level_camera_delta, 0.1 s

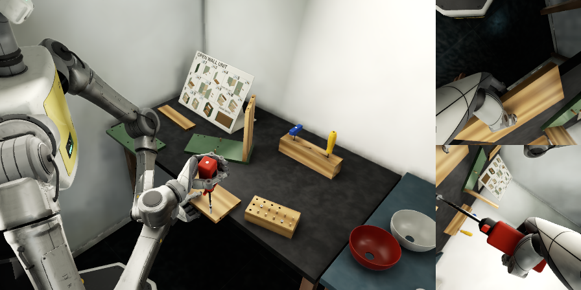R 22 659 732, 98 4 18, -17 -18 97, 0, tips 17 39 129, 23 57 131, 6 48 130, -11 56 129. L -71 977 923, 70 0 72, 0 -100 0, 25, tips 15 -30 134, 25 -72 135, 7 -71 135, -11 -71 131. Base. Camera 1736, 0 61 79, 100 0 0

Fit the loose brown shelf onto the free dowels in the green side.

R500500500500500501500t491521492i499488496m500499500r500498499 L503501504500500500499t500500500i500500500m500500500r500500500 B500500500
